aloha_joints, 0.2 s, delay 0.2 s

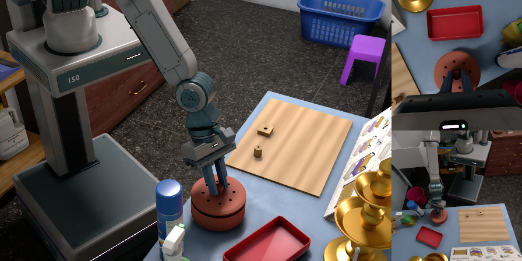R joints 12 52 18 93 138 -19 33, 698 -2 780, 36 0 -93, 0 -100 0, 20. Torso joints 485. Camera 1251 -527 1539, -60 50 -62, 64 77 0
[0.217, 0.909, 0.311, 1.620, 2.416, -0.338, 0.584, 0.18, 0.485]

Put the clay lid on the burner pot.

[0.209, 0.925, 0.298, 1.614, 2.408, -0.324, 0.594, 0.11, 0.485]
